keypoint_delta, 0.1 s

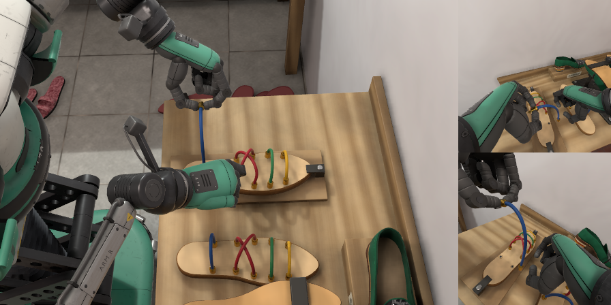R -48 828 461, 3 95 31, 96 -11 27, 8, tips 18 31 106, 18 63 108, 6 43 74, -10 40 66, -22 39 59. L -67 732 548, 4 86 -50, -100 0 -8, 1, tips 17 -34 106, 19 -56 107, 6 -44 65, -10 -42 57, -22 -41 52. Base. Camera 1813, -3 84 54, 100 3 0

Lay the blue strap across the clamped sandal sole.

R494501503492500499500500501t499500500i500500500m500500500r500500500l500500500 L500500500504500500496500500t501497498i501504498m500500500r500500500l500500500 B500500500
